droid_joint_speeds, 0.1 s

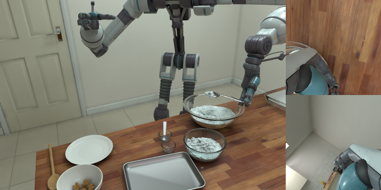R joints 28 45 -5 129 59 -27 87, 631 -165 512, 27 96 7, 96 -27 10, 119, tips 21 -14 152, 30 130 154, 6 130 155. L joints 109 88 -118 118 70 -43 -143, 585 484 164, 87 -11 -47, 48 11 87, 0, tips 20 -49 152, 27 -64 153, 5 -65 154. Torso joints 529. Camera 1559 468 642, -81 -39 -43, -41 91 -6

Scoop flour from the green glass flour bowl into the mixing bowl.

[-0.01, 0.00, 0.01, 0.01, -0.01, 0.00, 0.01, 0.00, 0.000, 0.000, 0.000, 0.000, 0.000, 0.000, 0.000, 0.000, 0.000, 0.08, -0.20, 0.12, -0.02, 0.22, -0.85, 0.14, 1.00, 0.000, 0.000, 0.000, 0.000, 0.000, 0.000, 0.000, 0.000, 0.000, 0.000]
